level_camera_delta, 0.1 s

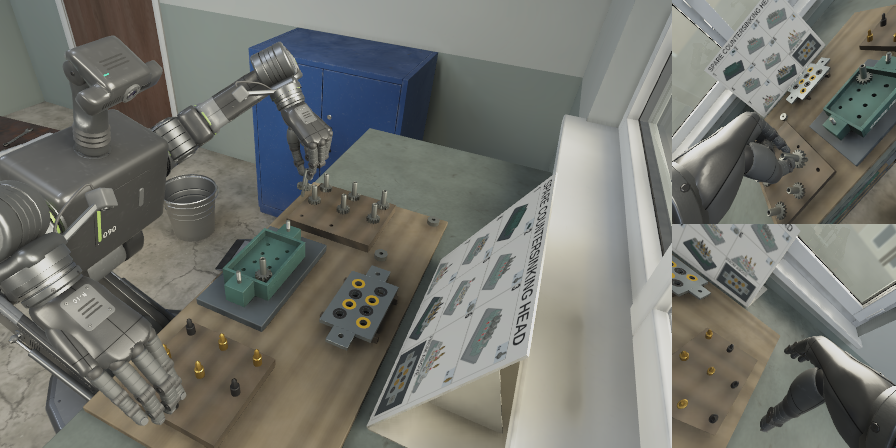R -212 468 317, 0 100 0, 90 0 -43, 96, tips 15 -12 123, 21 106 124, 4 106 125, -13 107 122, -28 104 102. L -38 483 826, 2 100 1, -74 1 67, 1, tips 15 -34 125, 16 -57 126, 6 -44 69, -10 -41 61, -22 -40 56. Base. Camera 633, 3 60 80, 100 -5 0

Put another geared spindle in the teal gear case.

R500500500 L490488466504491496499t500497499i500503499m500500501r500500501l500500500 B500500500
